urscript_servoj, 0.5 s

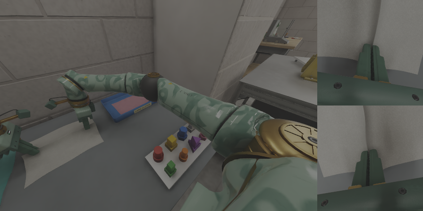R joints 105 10 -89 54 -115 98 -73, 664 -46 33, 1 19 -98, 100 -6 0, 2. L joints 111 18 -104 54 -97 93 -89, 676 135 33, -2 -19 -98, -100 7 1, 2. Torso joints 175. Base. Camera 205 -60 417, 55 -54 -63, -70 -71 0
servoj([1.8253, 0.1708, -1.5462, 0.9447, -2.0022, 1.7107, -1.2685]) # right
rq_move(251) # right
servoj([1.9411, 0.3215, -1.8070, 0.9487, -1.7001, 1.6191, -1.5451]) # left
rq_move(251) # left
set_torso([0.175])
set_base([0.000, 0.000, 0.0000])

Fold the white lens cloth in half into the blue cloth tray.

servoj([1.9387, 0.1616, -1.5522, 0.9245, -1.9669, 1.8167, -1.3153]) # right
rq_move(255) # right
servoj([2.0460, 0.3080, -1.8139, 0.9216, -1.6836, 1.7384, -1.6006]) # left
rq_move(255) # left
set_base([0.000, 0.000, 0.0003])
